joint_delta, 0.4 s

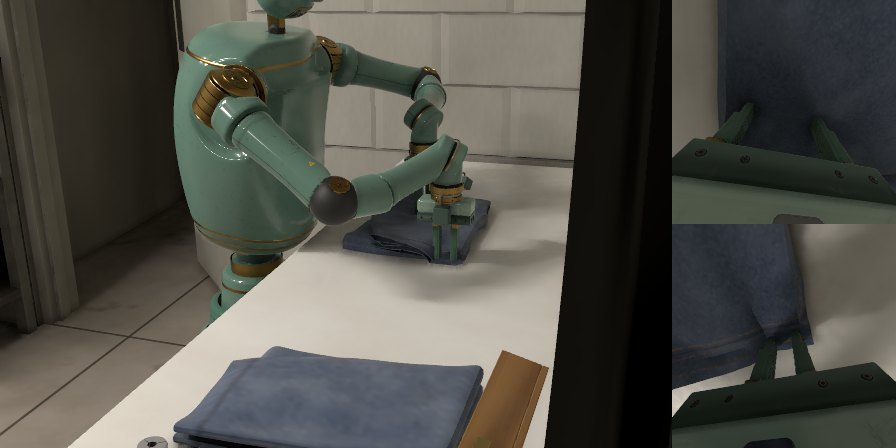R joints 66 20 -68 92 101 -124 17, 486 -80 19, 0 -2 -100, 100 0 0, 22. L joints 75 49 -87 129 101 -107 113, 365 183 34, 1 1 -100, 0 -100 -1, 80. Torso joints 281. Base. Camera 921 -1752 700, -35 87 -33, 93 36 -4

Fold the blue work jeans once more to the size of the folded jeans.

R531508491522545481533500 L500500500500500499501500 B500500500
